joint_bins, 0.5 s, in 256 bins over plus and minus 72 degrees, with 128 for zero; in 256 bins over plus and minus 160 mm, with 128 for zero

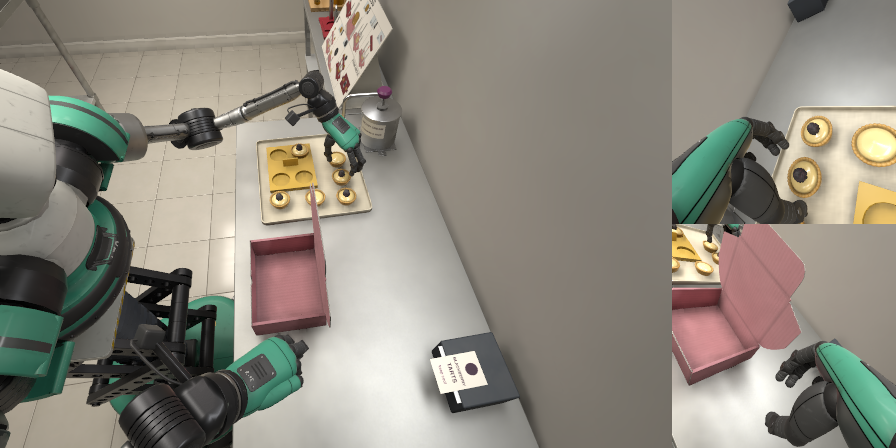R joints 76 94 -49 132 100 -63 12, 408 -248 176, 1 9 -100, 86 50 5, 38, tips 15 20 124, 24 73 125, 6 74 125, -10 40 66, -22 39 60. L joints 56 39 -20 81 66 -85 -30, 610 279 69, 1 1 -100, -72 70 0, 65, tips 15 -7 124, 24 -87 125, 6 -87 125, -10 -40 66, -21 -39 59. Torso joints 228. Base. Camera 470 -378 740, 11 56 -82, 99 -16 3

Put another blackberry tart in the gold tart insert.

128 128 128 128 128 128 128 102 128 128 128 128 128 128 128 128 128 128 128 128 128 128 128 122 127 128 127 127 135 125 174 128 128 128 128 128 128 128 128 128 128 128 128 128 128 128 128 128 128 128
